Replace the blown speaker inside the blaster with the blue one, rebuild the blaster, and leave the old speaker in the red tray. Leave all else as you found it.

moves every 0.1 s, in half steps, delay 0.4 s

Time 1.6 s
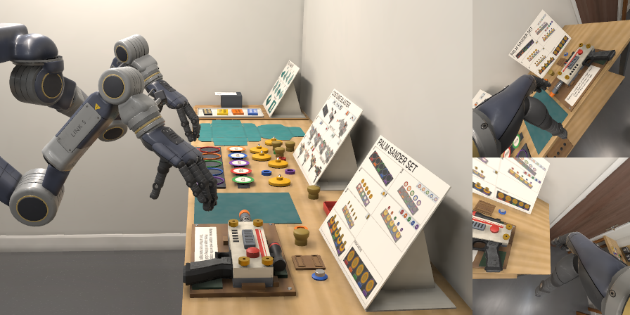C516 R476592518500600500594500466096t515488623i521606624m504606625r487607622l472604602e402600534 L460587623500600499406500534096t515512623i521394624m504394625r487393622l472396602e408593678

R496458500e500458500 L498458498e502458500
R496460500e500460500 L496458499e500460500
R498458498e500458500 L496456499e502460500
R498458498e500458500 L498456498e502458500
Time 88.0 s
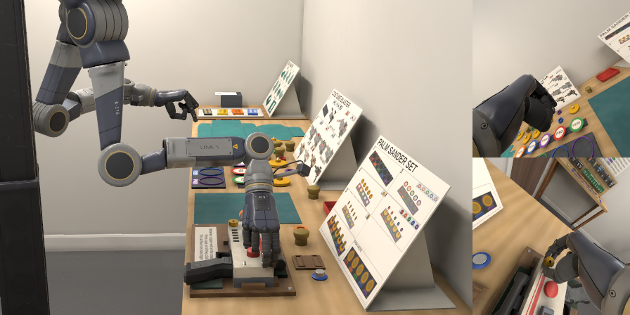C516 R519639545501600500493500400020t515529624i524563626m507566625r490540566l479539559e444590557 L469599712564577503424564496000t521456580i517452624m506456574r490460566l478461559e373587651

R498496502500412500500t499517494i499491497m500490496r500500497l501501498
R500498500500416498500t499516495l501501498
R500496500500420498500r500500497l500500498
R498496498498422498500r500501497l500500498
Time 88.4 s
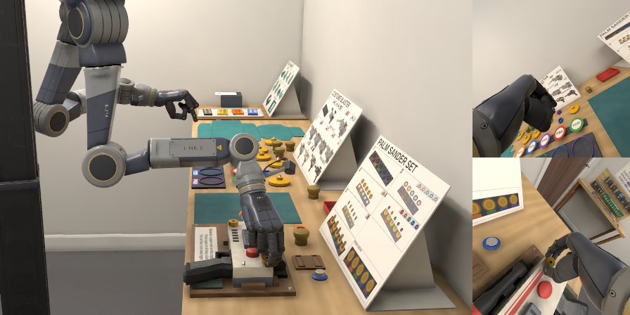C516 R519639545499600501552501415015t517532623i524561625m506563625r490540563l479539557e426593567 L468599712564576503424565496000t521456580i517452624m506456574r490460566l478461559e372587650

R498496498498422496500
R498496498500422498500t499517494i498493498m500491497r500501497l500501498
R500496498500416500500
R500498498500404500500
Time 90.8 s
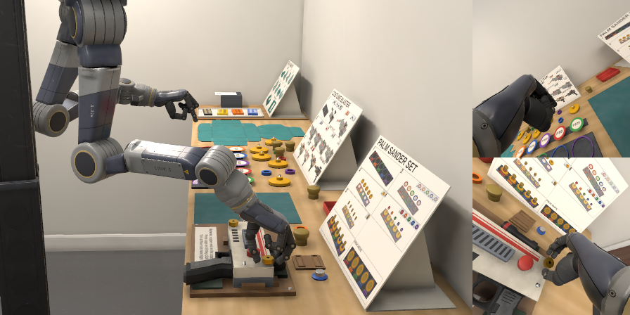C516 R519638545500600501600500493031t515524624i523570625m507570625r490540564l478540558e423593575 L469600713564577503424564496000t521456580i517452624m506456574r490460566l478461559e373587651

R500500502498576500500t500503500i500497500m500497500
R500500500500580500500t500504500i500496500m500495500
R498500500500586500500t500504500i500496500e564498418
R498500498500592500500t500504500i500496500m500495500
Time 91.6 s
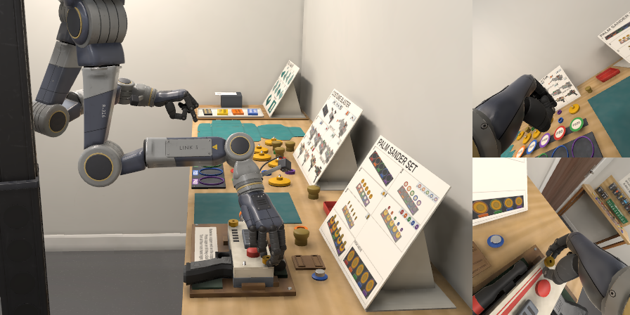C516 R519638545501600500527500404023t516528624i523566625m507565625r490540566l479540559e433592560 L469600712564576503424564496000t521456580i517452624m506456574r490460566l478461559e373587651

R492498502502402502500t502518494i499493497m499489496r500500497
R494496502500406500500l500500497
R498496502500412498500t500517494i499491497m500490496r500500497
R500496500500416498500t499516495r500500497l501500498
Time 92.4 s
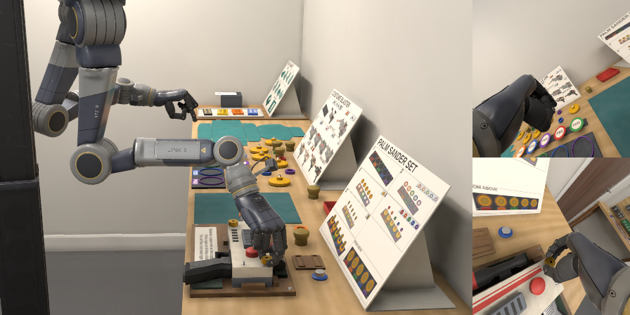C516 R519639546498600501576502435016t516532624i523561625m506563625r490540562l479540556e422593574 L469599712564576503424564496000t521456580i517452624m506456574r490460566l478461559e373587651

R500496498500416498500
R500496498500404500500l500500498
R500496498500392500500e544496404
R500498498502384500500t499518494r499501499l500501498
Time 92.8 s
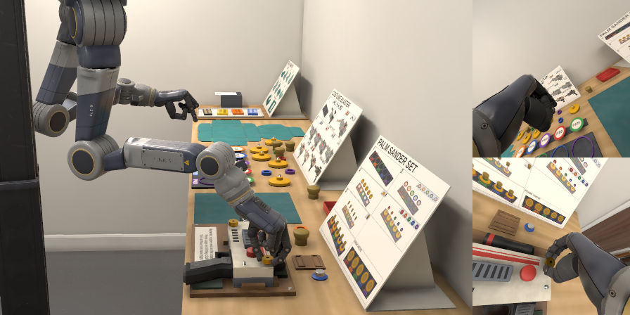C516 R519639546499600500600501495016t516531624i523561625m507563625r491540558l479540553e422593576 L469599712564576503424564496000t521456580i517452624m506456574r490460566l478461559e373587651

R500498498502382500500
R502496498502380500500
R502496500502380500500t498518494i499495499r500501499
R502496500500380500500
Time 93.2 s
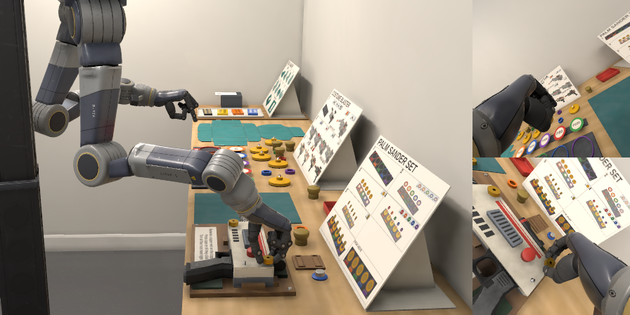C516 R519638546499600499579501561016t516530624i523560624m507562625r490541557l479541552e431592558 L469599712564576503424564496000t521456580i517452624m506456574r490460566l478461559e373587651

R502496502500396500500
R502496502500440500500t497517495i499495498m499493497r500501499
Rt497515495i499496498
Rt496514495
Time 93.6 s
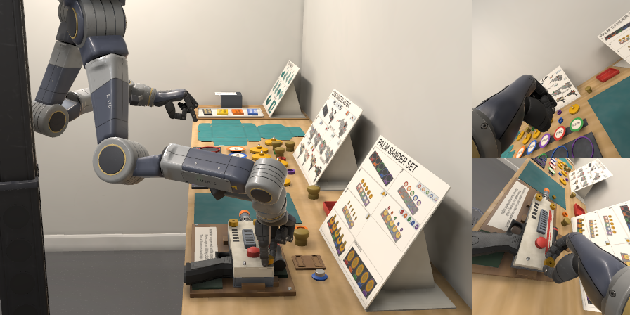C516 R519638545500600500491500600016t516530624i523561625m507562625r490542556l478541551e449582537 L469599712564576503424564496000t521456580i517452624m506456574r490460566l478461559e373587651

Rm500493497
R502496504500502502500t497515495i500496499
R502496504500536502500t498507499i500498500m500497499e472514502
R502498504498584500500t500500501i500501500m499500500
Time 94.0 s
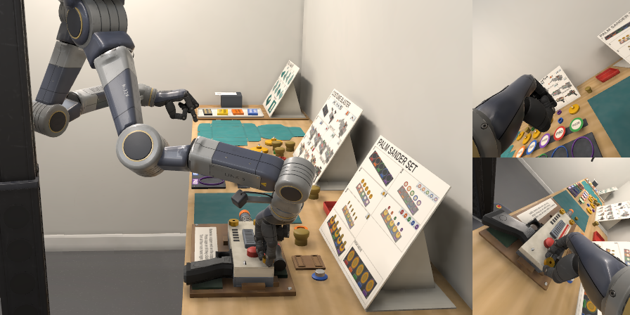C516 R519638545501600500475500597016t516530624i523561625m506562625r490543556l478541551e456578535 L469599712564576503424564496000t521456580i517452624m506456574r490460566l478461559e373587651

R500498504498612500500t500498500i499502500m499502500
R498498502500620500500t500498500i499503500m500503500
R496500502500620500500t501497499i500503500m500505500
R494500502500620502500t501497499i500505500m500506500r500499502l500498502
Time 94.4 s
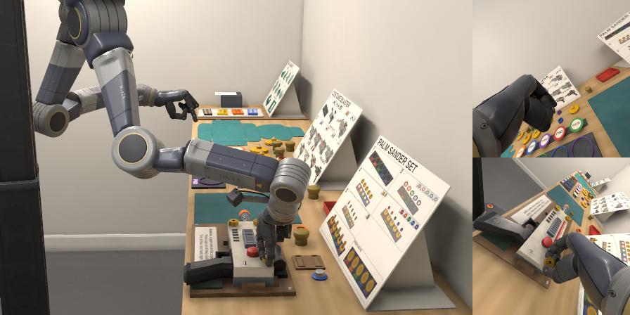C516 R519638545500600500515500599019t516528625i524563625m506562625r490543556l478541551e449582537 L469599712564577503424564496000t521456580i517452624m506456574r490460566l478461559e373587651

R494498502500618502500t501497499i501504500m500505500r500498506l500498505
R496498500500616500500t499498500i500504500r500499504
R496500500498608500500r500498504
R498500500498592500500r500499505l500500502
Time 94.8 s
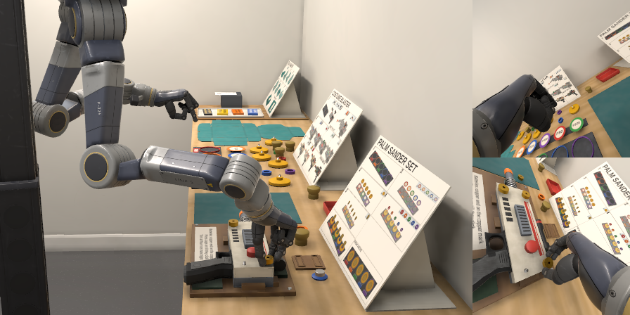C516 R519638545500600500580500560026t516525624i523566625m506567625r490543556l478541551e431592558 L469599712564577504424564496000t521456580i517452624m506456574r490460566l478461559e373587651

R498498500498584500500t500501500
R498500502500580500500r500501503l501500502
R498500502500578500500r500500502
R498500502500578500500l501500502
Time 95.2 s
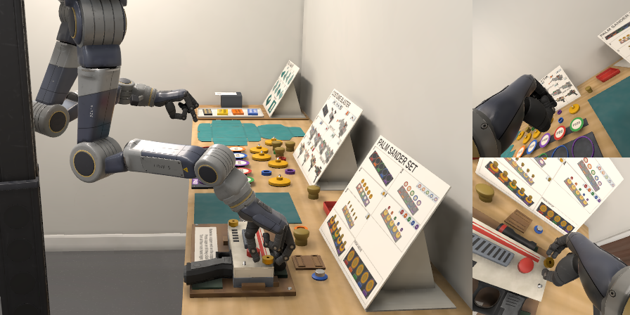C516 R519638545500600500599500485032t515523624i523570625m506570625r490540562l478539556e422593576 L469600713564576503424564496000t521456580i517452624m506456574r490460566l478461559e373587651

R500498500498578500500t500504500i500496500m500495500l500500502
R500500498498582500500e552498416
R498500498500586500500t500504500
R494502494500596502500t500503500i500496500m500500499
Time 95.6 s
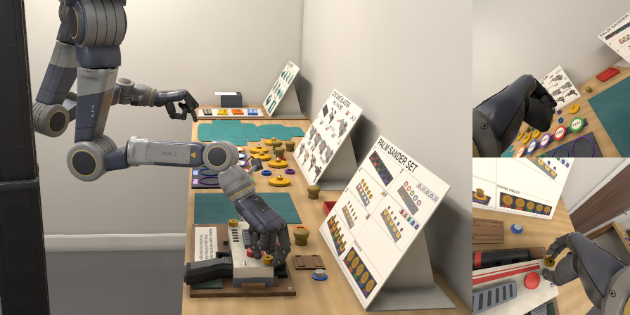C516 R519638546500600501568501427031t515524624i523570625m506570625r490540566l479539558e422593574 L469600712564576503424564496000t521456580i517452624m506456574r490460566l478461559e373587651

R500498500500606502500t500503500
R502494502500546500500t500503500i500497500
R500496502502452502500t500502500i500501500m500498500
R492500502502406502500t500509498i500497499m500494499r500501498l500500499
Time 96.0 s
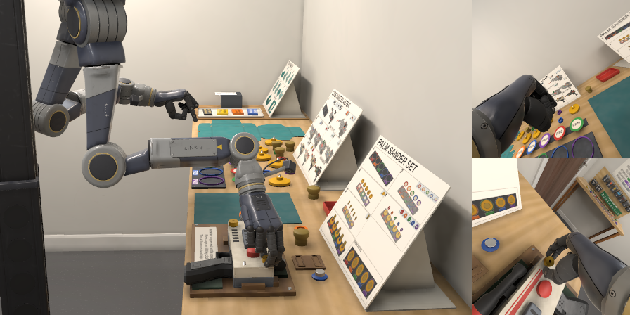C516 R519639545500600500517500401023t515528624i523565625m506566625r490540566l479539559e436591557 L469599712564576503424564496000t521456580i517452624m506456574r490460566l478461559e373587651

R492496502500406500500t501516495i499494498m500490497r500500497l501500497
R496496502500412498500t501518494i499492498m500491497
R500496500500416498500t500517494i499490497m500491497r500500497
R502496500500420498500r500500497l500500498
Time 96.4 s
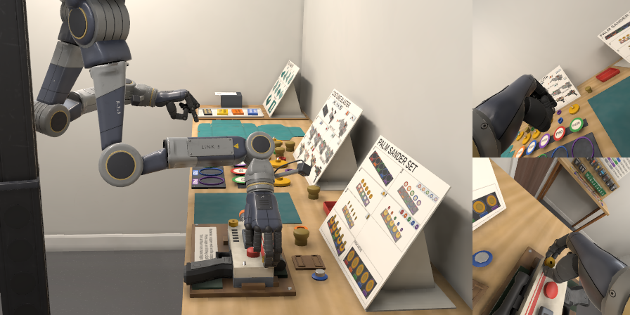C516 R519639545499600501528501404020t516530624i523564625m506565625r490540566l479539559e433592559 L469600712564577503424564496000t521456580i517452624m506456574r490460566l478461559e372586650

R500496500498422498500m500491497l500500498
R498496498498422496500r500500497l500500498
R498496498500422498500r500500497l500501498
R498496498500420498500
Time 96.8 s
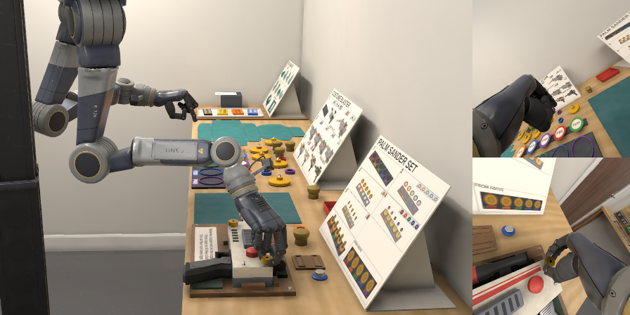C516 R519638546499600501584502446016t516532624i524562625m506564625r490540561l479539556e422593576 L469600712564577503424564496000t521456580i517452624m506456574r490460566l478461559e373587651

R500496498500408500500r500501498l500501498
R500496498500396500500
R500496498500386500500
R500496500502382500500i499493498r499501499l500501499e558478374
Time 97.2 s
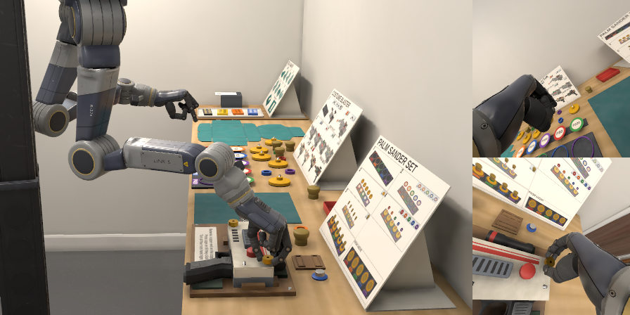C516 R519638546499600500600500494016t516532624i524561625m506563625r491540559l479540553e423593575 L469599712564576503424564496000t521456580i517452624m506456574r490460566l478461559e373587651

R500496500502380500500
R500496500502380500500t500517495i499495499m500495498
R502496502500380500500t500508498i499497499m500497499
R502496502500382500500t499499500i500500499m500501500r501499501l500499501
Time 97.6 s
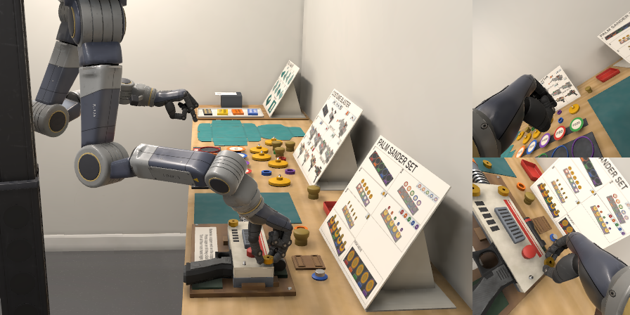C516 R519638545500600499564501577016t517531624i524561625m506562624r490541557l478541552e433591554 L469599712564576503424564496000t521456580i517452624m506456574r490460566l478461559e373587651

R500496502500452502500t499498500i500501500m500502500
R500496502500548502500t498497500i500502500m500503500
R496498502500602500500t498497500i500503500m500504500
R492498500500616500500t498497500i500505500m500505500r500500502l500500502e404556576
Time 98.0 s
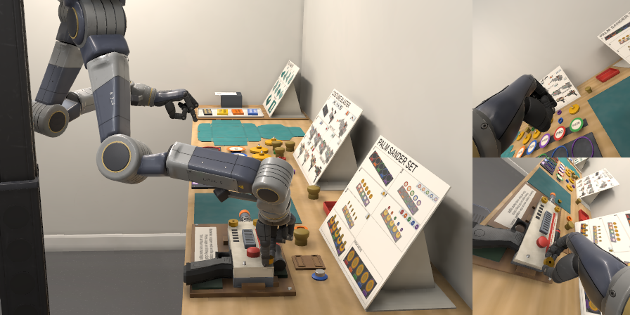C516 R519638545501600500486500599019t519529624i524562625m506563625r490541557l478541552e452580535 L469599712564576503424564496000t521456580i517452624m506456574r490460566l478461559e373587651

R494498500500620502500t498497499i500505500l501498503
R498500502500620500500t498498500m500503501r499501504l501498503
R498502502498616500500i500502501r499500504l501498503
R498500502498614502500l500500502
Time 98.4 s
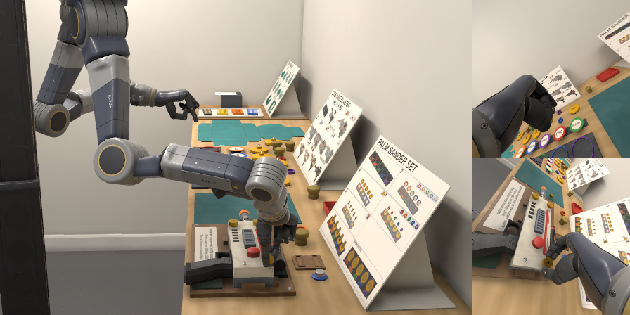C516 R519638545500600500557500582027t517525624i524566625m506567624r491540559l478540553e438588545 L469599712564576504424564496000t521456580i517452624m506456574r490460566l478461559e372587650

R498500500498604502500r500500502l500500502
R496500500498590500500r500500502
R496500502498580500500r500500502l501500502
R498500502498576500500r500500502
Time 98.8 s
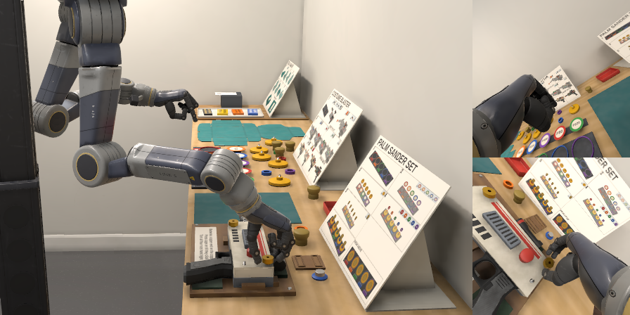C516 R519638545500600501598500519031t515523624i524569626m506570625r490541563l479538557e425593570 L469600712564577503424564496000t521456580i517452624m506456574r490460566l478461559e373587651

R500502502498576502500
R500502502500576502500l500501501
R500500500500578500500t500506500i500493500m500495500
R498500500500582500500e550498420
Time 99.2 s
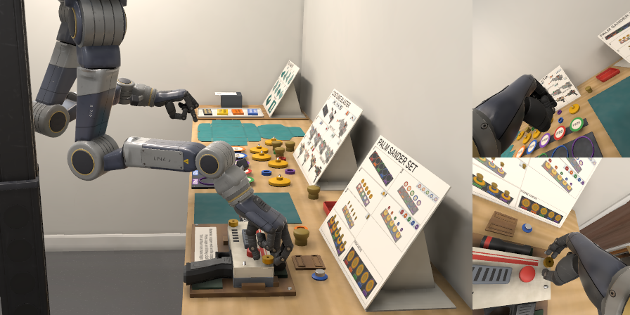C516 R519638545500600501586500450031t515523624i524569626m506570625r490541565l479538559e421593578 L469599712564576503424564496000t521456580i517452624m506456574r490460566l478461559e373587651

R498500498498586500500m500495500
R496502496498596502500m500498499
R498498500500606502500t500505499i499496499m500497499l500500499
R500496502500546500500t501512496i498492497m500495497r500500497l500500497
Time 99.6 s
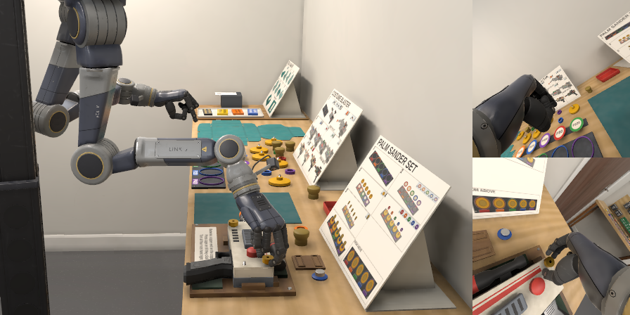C516 R519638545500600501543500409022t515528624i524564626m507567626r490541566l479539560e427593566 L469599712564576503424564496000t521456580i517452624m506456574r490460566l478461559e373587651

R500498502502452500500t502520493i498490496m499492496
R494500500504406502500t502517494m499491496r500500497l501500497
R492498502502406500500t501517495i499492498r500500497l501501498
R496498502500412498500i499491498m500492498l501501498
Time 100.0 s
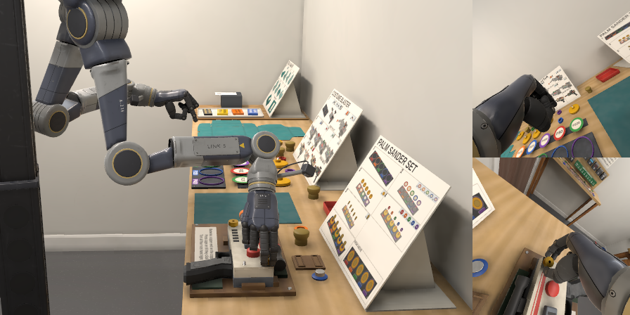C516 R520638545500600499494499400017t515530624i524561625m506564625r490541565l479539559e444590555 L469600712564577503424564496000t521456580i517452624m506456574r490460566l478461559e373587651

R500498502498416498500r500500497l500500498
R500498502498420498500i498490497m500491497r500500497l500500498
R500498500500422498500t500515495i498492497m500492497l500500498
R498498498500422498500t500514495i499493497m500493497r500501497l500501498
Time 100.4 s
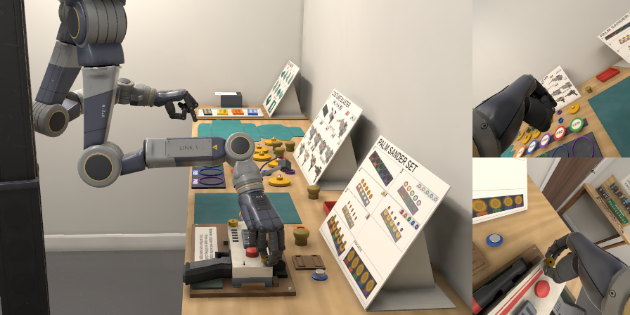C516 R519638545499600501558502418015t516532624i524561625m506563624r490541561l479540555e425593569 L468599712564576503424565496000t521456580i517452624m506456574r490460566l478461559e372587650

R498498498500422498500t500513496i499494498m500494498l500501498
R498498498500420498500
R500498498500410500500t500517495i499493498m500493498r499501499l500501499
R500498498500396500500m500493497l500501499
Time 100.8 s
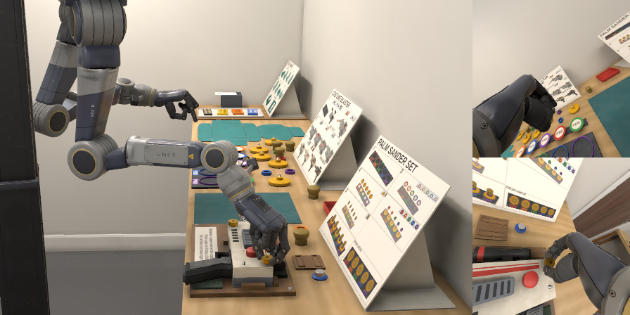C516 R519638546499600501594501465015t515531624i524560625m506563625r490541558l479540553e421593578 L469600712564577503424564496000t521456580i517452624m506456574r490460566l478461559e373587651

R500498498500386500500r499501499
R500498498500382500500t499515495i499495498m500494497r500501499e558478378
R500498498500380500500t499514496m500495498
R500498498502380500500t499513496i499497499m500496499
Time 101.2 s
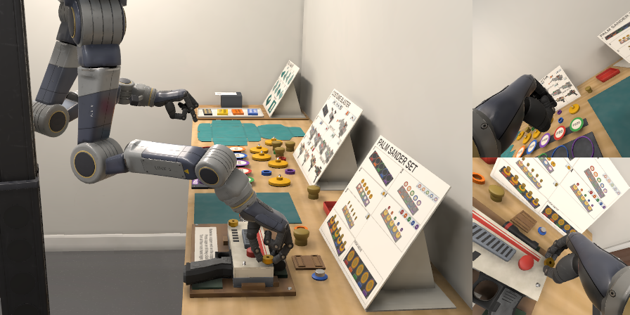C516 R519638546499600500591501542016t515530624i524559625m506562625r490542556l478542551e427593567 L469599712564576503424564496000t521456580i517452624m506456574r490460566l478461559e373587651

R502498500502380500500t498514496i499496499e596436404
R502498500500382500500i499495498m499495498
R502496500500416500500
R502496502500464502500t497512496i499495498
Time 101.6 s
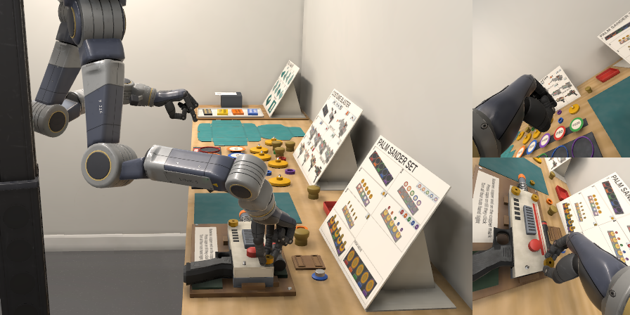C516 R519638545500600500524500597016t516530624i524560625m507562625r490543556l478542551e441586543 L469599712564576503424565496000t521456580i517452624m506456574r490460566l478461559e373587651

Rt497512496m500495498
Rt497514495i498494498m500494497
Rt497517494i498493498m500493497
R500498504498522500500t498509498i499496499m500496499
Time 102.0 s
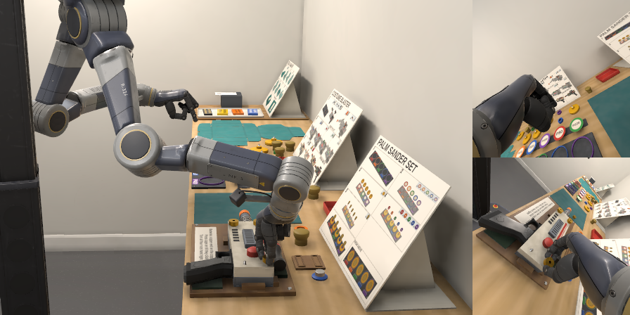C516 R519638545500600501476499597016t516530624i524560625m506563625r490543556l478542551e456576533 L469599712564577503424564496000t521456580i517452624m506456574r490460566l478461559e373587651

R500500504498568500500t500501500i501500500m500499500
R500500504498604500500t500498500i501502500m500501500
R498500502498618500500t500498500i500503500m500503500e402560570
R496500502500622500500t501497500i500504500m500505500
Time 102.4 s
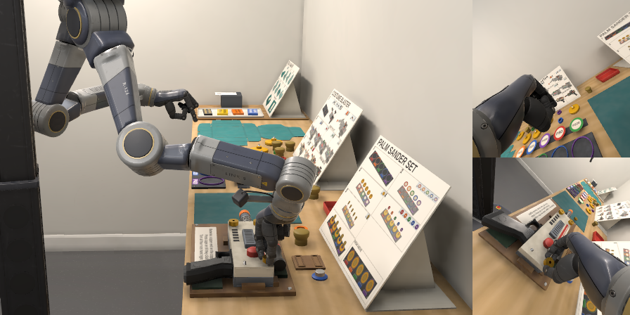C516 R519638545500600500481500598016t516530624i524560625m506563625r490543556l478542551e455577534 L469599712564576503424564496000t521456580i517452624m506456574r490460566l478461559e373587651

R496500502500622500500t501496500i500506500m500505500r500499502l500499501
R496500500500620502500i499506500m500504500r500499504l501498503
R496498500498618502500l501498506
R496498500498610500500t499500500i499502500r500499506l500499504
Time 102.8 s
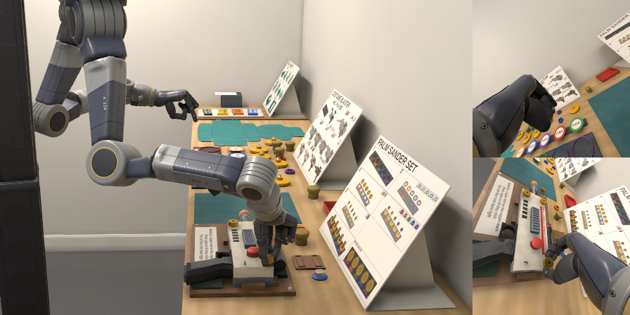C516 R519638545500600500560500580023t515526624i525563625m506565625r490543556l478542551e435590548 L469599712564577504424564496000t521456580i517452624m506456574r490460566l478461559e373587651

R498498500498596500500
R498500498498586500500m500501500r500500504l500500502
R498500500498580500500r500500502
R498498500498578500500r500500502
